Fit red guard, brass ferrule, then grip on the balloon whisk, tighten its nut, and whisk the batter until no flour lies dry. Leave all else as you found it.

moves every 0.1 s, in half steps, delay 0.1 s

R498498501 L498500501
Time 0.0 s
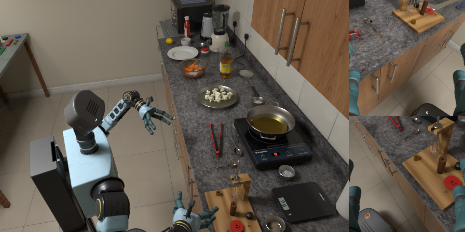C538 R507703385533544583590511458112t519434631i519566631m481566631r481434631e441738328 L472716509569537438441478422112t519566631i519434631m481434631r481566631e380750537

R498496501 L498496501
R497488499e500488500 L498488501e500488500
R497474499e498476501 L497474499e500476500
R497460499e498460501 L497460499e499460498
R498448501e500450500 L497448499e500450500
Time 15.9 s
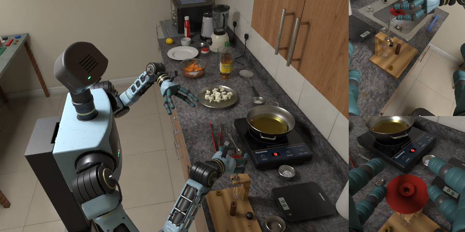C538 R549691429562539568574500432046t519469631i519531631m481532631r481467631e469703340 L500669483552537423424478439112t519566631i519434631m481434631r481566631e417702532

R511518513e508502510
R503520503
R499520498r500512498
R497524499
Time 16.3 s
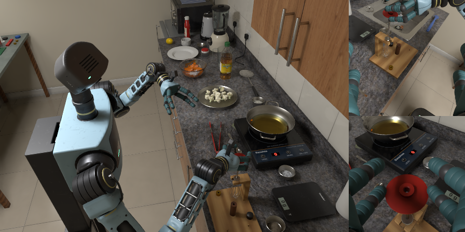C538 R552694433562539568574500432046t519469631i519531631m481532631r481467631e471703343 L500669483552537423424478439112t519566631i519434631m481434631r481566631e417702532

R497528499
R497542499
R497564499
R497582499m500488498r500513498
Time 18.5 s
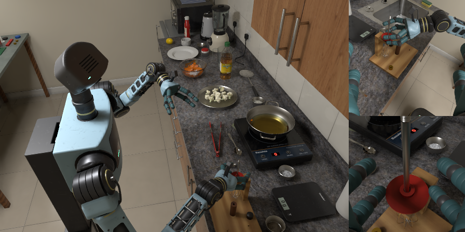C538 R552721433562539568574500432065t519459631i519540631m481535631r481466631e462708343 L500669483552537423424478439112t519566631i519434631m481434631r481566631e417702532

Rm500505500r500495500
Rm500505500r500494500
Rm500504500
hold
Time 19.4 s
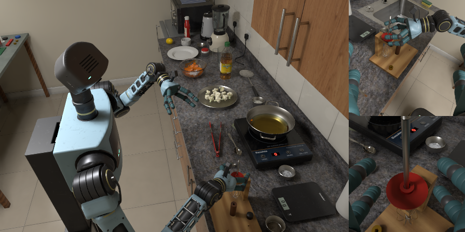C538 R550720431562539568574500432065t519459631i519541631m481541631r481459631e461708341 L500669483552537423424478439112t519566631i519434631m481434631r481566631e417702532

R422516441496504506500
R425542469491508512500t500506500i500494500m500494500r500506500
R448570516484512516500t500512500i500488500m500488500r500512500
R474586558482514521500t500512500i500488500m500488500r500512500
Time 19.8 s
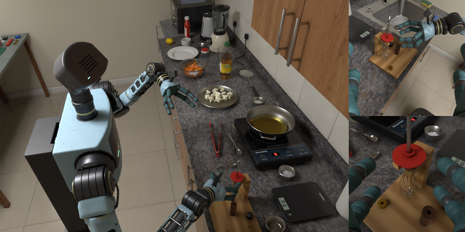C538 R539722421563542566572500431063t519460631i519540631m481540631r481460631e450705331 L500669483552537423424478439112t519566631i519434631m481434631r481566631e417702532

R493594583480514522500t500511500i500488500m500488500r500512500
R500592591480514522500t500503499i500495499m500495499r500505499
R500578578483512519500t500504500i500496500m500496500r500504500
R498560560486510514500t500503499i500496499m500496499r500504499
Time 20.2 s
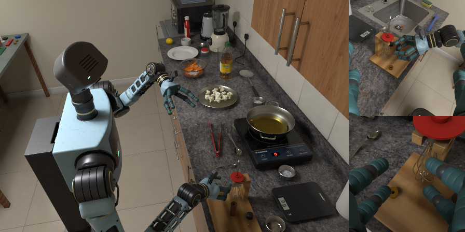C538 R536739433561557554566501425037t519473631i519526631m481526631r481474631e449716351 L500669483552537423424478439112t519566631i519434631m481434631r481566631e417702532

R496534536491506510500t500506499i500491498m500491498r500509498
R497516516t500501500i500498500m500498500r500502500
R498504505t500504500i500494499m500494499r500506499
Rt500498501i500503501m500503501r500497501
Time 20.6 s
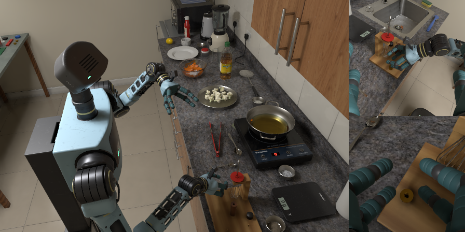C538 R536745440560563549563500423027t519478630i519521630m481521630r481479630e449717358 L500669483552537423424478439112t519566631i519434631m481434631r481566631e417702532

hold
hold
Rt500499500
hold
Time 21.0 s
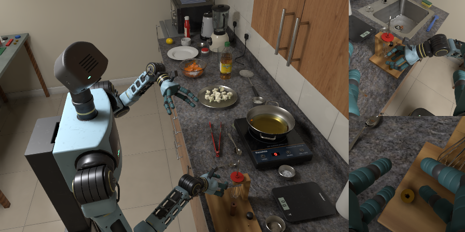C538 R536746440560563549563500422031t519476631i519523631m481523631r481477631e449717358 L500669483552537423424478439112t519566631i519434631m481434631r481566631e417702532

R501500496e506498494
Re506498494
hold
hold
hold
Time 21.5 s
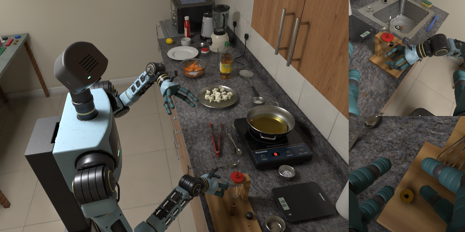C538 R536746440560563549563500422031t519476631i519524631m481523631r481476631e450717358 L500669483552537423424478439112t519566631i519434631m481434631r481566631e417702532

R497518499
R497536499
R498550501499500498500
R500550500
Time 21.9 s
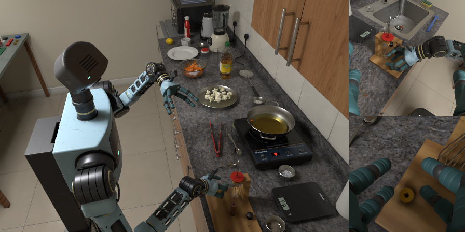C538 R536750440560563549563500422031t519476631i519524631m481523631r481476631e449717358 L500669483552537423424478439112t519566631i519434631m481434631r481566631e417702532

R500542500
R499532498
R497518499
hold
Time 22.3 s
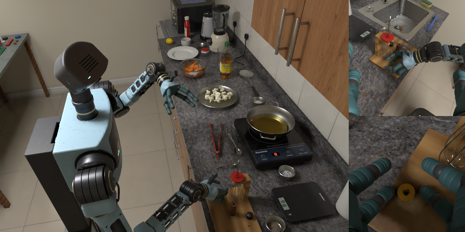C538 R536756440560563549563499422031t519476631i519524631m481523631r481476631e449717359 L500669483552537423424478439112t519566631i519434631m481434631r481566631e417702532

R497502499
Rt500505500i500495500m500496500r500504500
hold
Rt500505500m500496500r500505500
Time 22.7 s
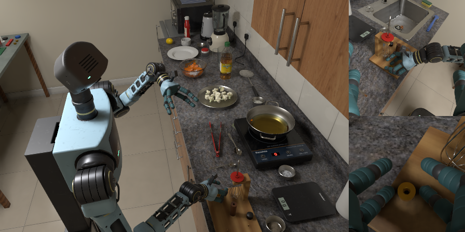C538 R536757440561563549563500422027t519478631i519522631m481522631r481477631e448717359 L500669483552537423424478439112t519566631i519434631m481434631r481566631e417702532

Rt500505500i500495500m500496500r500505500
Rm500496500r500505500
Rt500503499i500495499m500495499r500505499
Rt500507497i500489496m500488496r500513496
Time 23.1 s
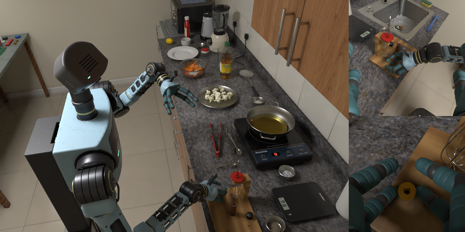C538 R536757440560563549563500422016t519484631i519516631m481517631r481481631e448717359 L500669483552537423424478439112t519566631i519434631m481434631r481566631e417702532

Rt500500501i500500501m500499500r500503500
Rt500498501i500503501m500500501
hold
hold
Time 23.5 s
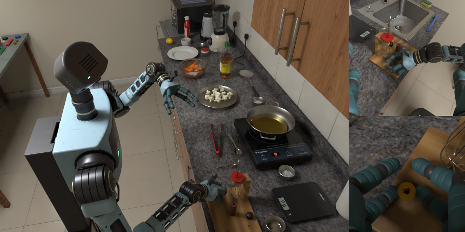C538 R536757440560563549563500422013t519485631i519514631m481517631r481483631e448717359 L500669483552537423424478439112t519566631i519434631m481434631r481566631e417702532

Rr500503499
R499494498
R499480498
R499462498r500503499
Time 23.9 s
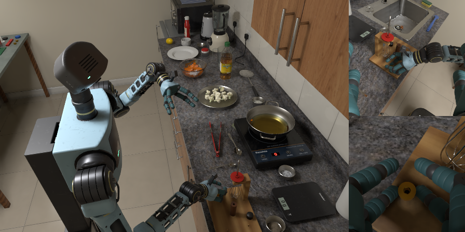C538 R536756440560563549563500422016t519484631i519516631m481517632r481483631e448717359 L500669483552537423424478439112t519566631i519434631m481434631r481566631e417702532

R499442498m500498499e509496490
R497420499m500497499r500503499e515496488
R497396499
R497376499
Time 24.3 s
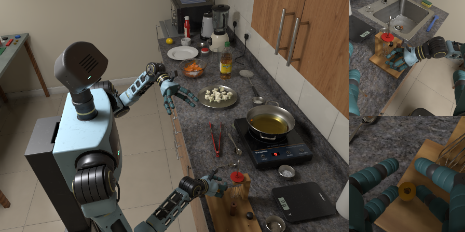C538 R536747440561563549563500422016t519484631i519516631m481517632r481483631e449717358 L500669483552537423424478439112t519566631i519434631m481434631r481566631e417702532

R499366498m500497499r500504499
R502360495e543488508
R506360492m500496499e555484510
R515362482
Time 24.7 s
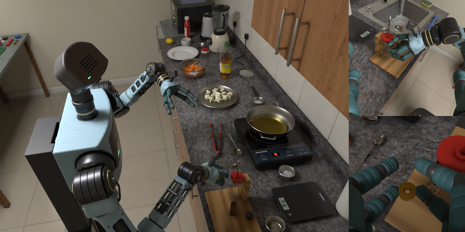C538 R537725440561563549563500422016t519484631i519516631m481517632r481484631e454716358 L500669483552537423424478439112t519566631i519434631m481434631r481566631e417702532

R528366471
R539374461
R545380454m500495498
R543394455
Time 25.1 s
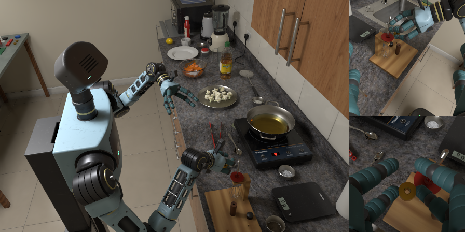C538 R542704435560563549563499422016t519484631i519516631m481517631r481484631e465712360 L500669483552537423424478439112t519566631i519434631m481434631r481566631e417702532

R535412462
R522440473
R511466483
hold
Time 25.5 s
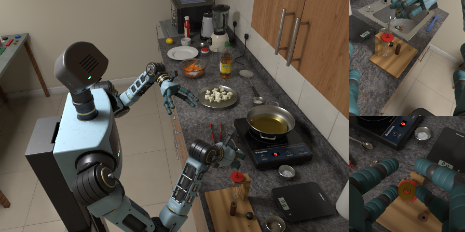C538 R548690429560563549563500423016t519484631i519516631m481517631r481483631e475707362 L500669483552537423424478439112t519566631i519434631m481434631r481566631e417702532

hold
Rm500495499r500505499
hold
R501500502
R512504511e510494503
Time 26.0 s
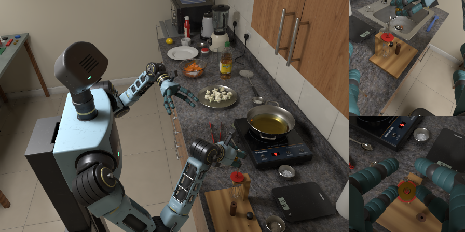C538 R548690429560563549563499422016t519484631i519516631m481517631r481483631e475706362 L500669483552537423424478439112t519566631i519434631m481434631r481566631e417702532

R524510521
R527514522
R524516519
R512518511
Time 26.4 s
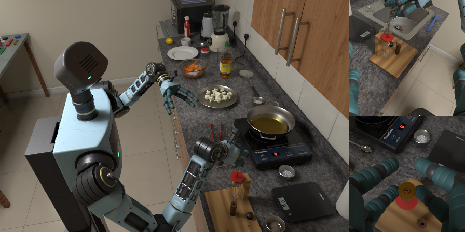C538 R552691432560563549563500422016t519484631i519516631m481517631r481483632e477705363 L500669483552537423424478439112t519566631i519434631m481434631r481566631e417702532

R503520503m500494498
R497520499
R497520497r500506498
R499522498
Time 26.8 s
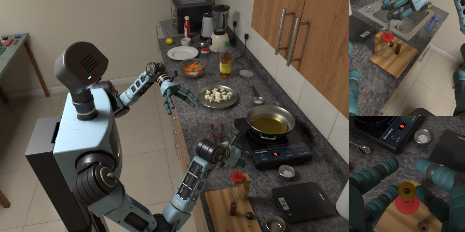C538 R553695434560563549563500423016t519484631i519516631m481516631r481483632e476706364 L500669483552537423424478439112t519566631i519434631m481434631r481566631e417702532

R499528498
R499546498
R497564499
R497576497
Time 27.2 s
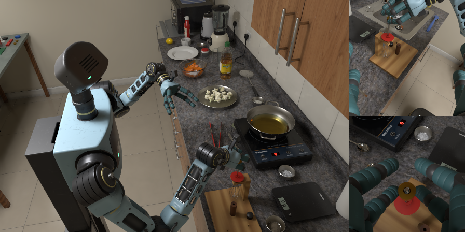C538 R553700434561563549563499422016t519484631i519516631m481516631r481484631e474707363 L500669483552537423424478439112t519566631i519434631m481434631r481566631e417702532

R497580497
R497566497r500506497
R497552499
R497536499
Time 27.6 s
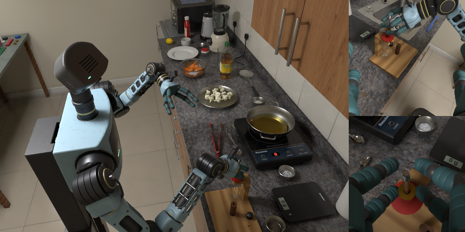C538 R553713434560563549563500422016t519484631i519516631m481516631r481484631e468711361 L500669483552537423424478439112t519566631i519434631m481434631r481566631e417702532

R497528499
R497518497m500494497r500506498
hold
hold
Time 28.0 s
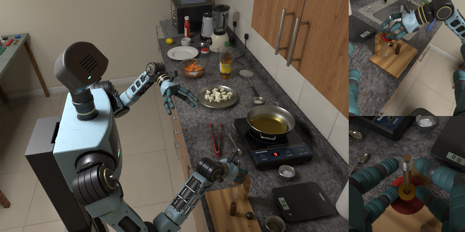C538 R553717434560563549563500422016t519484631i519516631m481516631r481484631e466712361 L500669483552537423424478439112t519566631i519434631m481434631r481566631e417702532

hold
hold
Rt500493500i500507500m500501499r500499499
Rt500491500i500509500m500504499r500495499
Rm500506499r500494499
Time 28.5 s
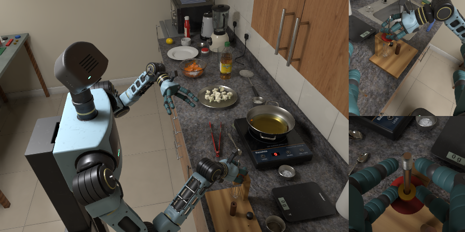C538 R553717434560563549563499422019t519482631i519517631m481517630r481483631e466712361 L500669483552537423424478439112t519566631i519434631m481434631r481566631e417702532

Rm500506500r500494500
Rm500505501r500495501
hold
Rm500502501
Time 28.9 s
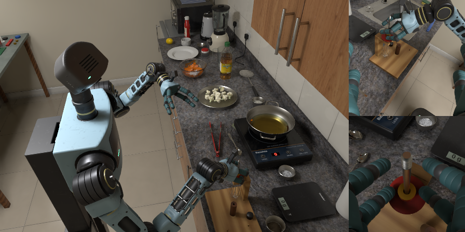C538 R553717433560563549563499422034t519475631i519525631m481524631r481476631e466712361 L500669483552537423424478439112t519566631i519434631m481434631r481566631e417702532

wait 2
R482496485t500499500i500501500m500502500r500498500
R464494470e477504466
R442494450500498500500
R432500439500494500500
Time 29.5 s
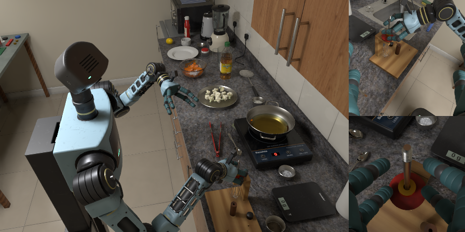C538 R551717432561563549563499422035t519474631i519525631m481526631r481474631e464712359 L500669483552537423424478439112t519566631i519434631m481434631r481566631e417702532

R444522439499480503500
R469544447495468504500
R496562459494458506500
R514572467494454506500
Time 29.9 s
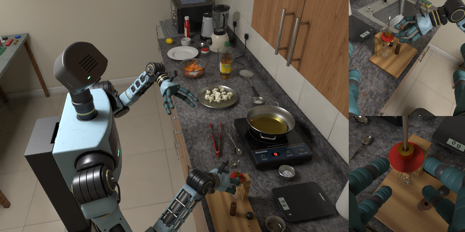C538 R542719423556564553570499428035t519474631i519526631m481526631r481474631e457712347 L499669483552537423424478439112t519566631i519434631m481434631r481566631e417702532

R524574472494452506500
R525574476496452506500
R524566477495456504500
R519556481497462503500
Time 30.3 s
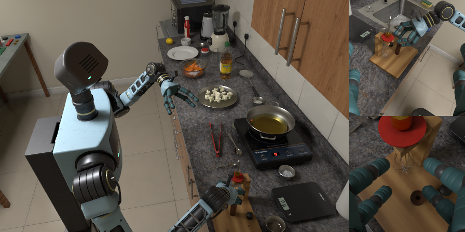C538 R545732418538568563586500449035t519474631i519526631m481526631r481474631e462708341 L500669483552537423424478439112t519566631i519434631m481434631r481566631e417702532

R512536487
R504518494498488501500
hold
R497500499
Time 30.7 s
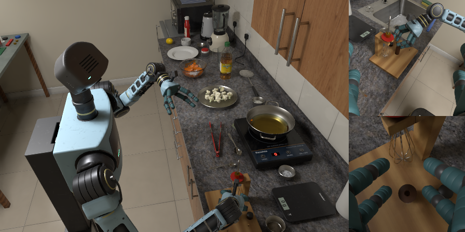C538 R547739416526569568593501464035t519474631i519526631m481526631r481474631e466706342 L500669483552537423424478439112t519566631i519434631m481434631r481566631e417702532

hold
hold
R499518498
R499538498500498500500
R499550498
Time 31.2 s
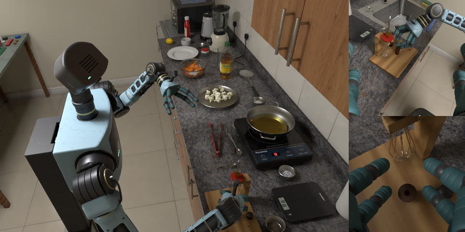C538 R548741416526569567593500464035t519474631i519526631m481526631r481474631e466706343 L500669483552537423424478439112t519566631i519434631m481434631r481566631e417702532

R499550498
R497542499
R497532499
R497520499
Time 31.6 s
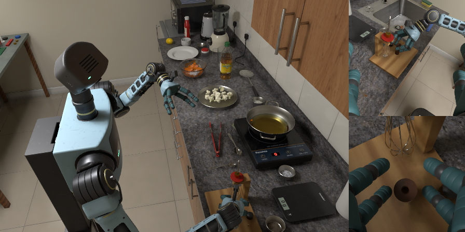C538 R548748416525569568594500465035t519474631i519526631m481526631r481474631e466707344 L500669483552537423424478439112t519566631i519434631m481434631r481566631e417702532

hold
hold
Rt500505500i500495500m500495500r500505500
Rm500491500r500509500
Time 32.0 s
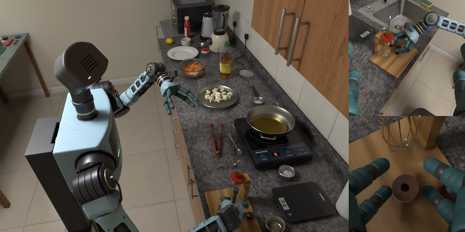C538 R548751416525569568594500465035t519474631i519526631m481526631r481474631e465707345 L500669483552537423424478439112t519566631i519434631m481434631r481566631e417702532

Rt500505500i500495500m500496500r500504500
Rt500505500i500495500m500496500r500504500
Rt500501500i500499500m500499500r500501500
Rt500505499i500492498m500491498r500509498
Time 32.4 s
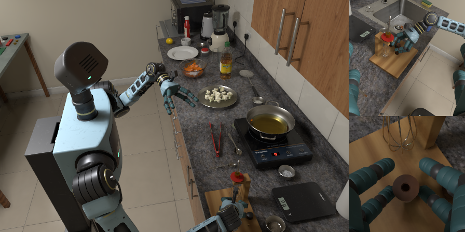C538 R548751416525569568594500465024t519480631i519520631m481520631r481480631e465707345 L500669483552537423424478439112t519566631i519434631m481434631r481566631e417702532

Rt500502500i500498500m500497500r500503500
Rt500507498i500490497m500491497r500509497
Rt500511495i500483492m500481492r500519492
Rt500513494i500480491m500478490r500523490
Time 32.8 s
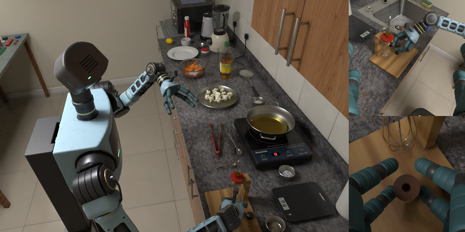C538 R548751416525569568594500465014t519484630i519515630m481518631r481482631e465707345 L500669483552537423424478439112t519566631i519434631m481434631r481566631e417702532

Rt500494502i500507503m500500501r500501501
Rt500491504
Ri500512505
hold
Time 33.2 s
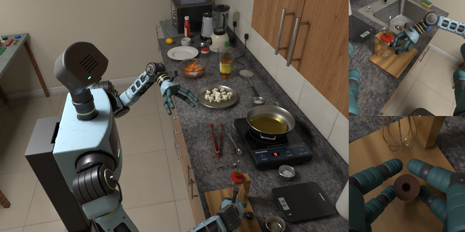C538 R548751416525569568594500465009t519486630i519511629m481518631r481481631e465707345 L500669483552537423424478439112t519566631i519434631m481434631r481566631e417702532

Rm500498500
Rr500503499
hold
R498500501
Rm500497499r500503499
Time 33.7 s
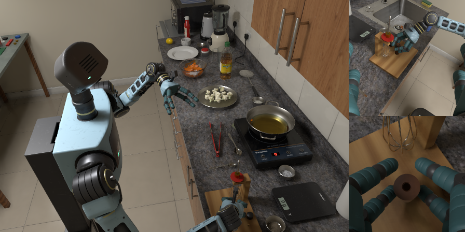C538 R548751416525569568594500465017t519483631i519517631m481518632r481482632e465707345 L500669483552537423424478439112t519566631i519434631m481434631r481566631e417702532

hold
Rr500504499
Rm500496499
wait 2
R498486501
R498474501m500496499r500505499
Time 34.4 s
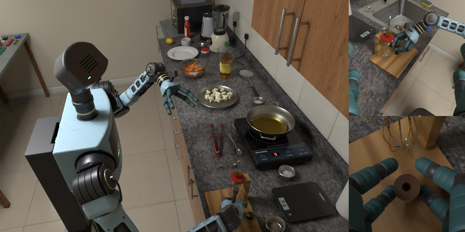C538 R548751416525569568594500465017t519483631i519517631m481518632r481482631e465707345 L500669483552537423424478439112t519566631i519434631m481434631r481566631e417702532

R497456499
R496440499500502500500m500495498
R490416497500506500500r500505498
R486396496500510500500
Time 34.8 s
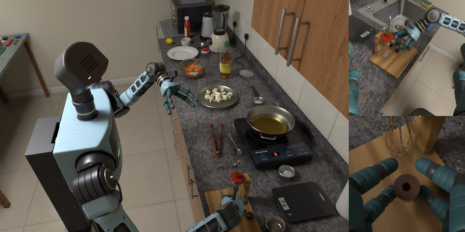C538 R548745416525569568594500465017t519483631i519517631m481518632r481482632e466707343 L500669483552537423424478439112t519566631i519434631m481434631r481566631e417702532

R482380496500514500500
R480374497500514500500
R478370497500516500500
R478368497500516500500m500494498r500506498
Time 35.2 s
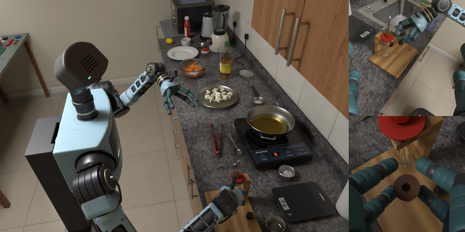C538 R545727416530570565591500459017t519483631i519517631m481518631r481482631e466704339 L500669483552537423424478439112t519566631i519434631m481434631r481566631e417702532

R476368498500516500500
R478368497500516500500
R478368499502516499500
R482370504502516499500
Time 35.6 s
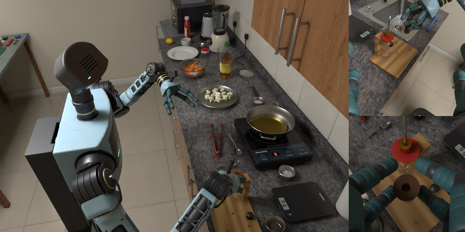C538 R542706415536570562587500450017t519483631i519517631m481518631r481482631e469700337 L500669483552537423424478439112t519566631i519434631m481434631r481566631e417702532

R499388522500514500500
R517412543500510500500
R529446553m500493498
R531472553r500507498
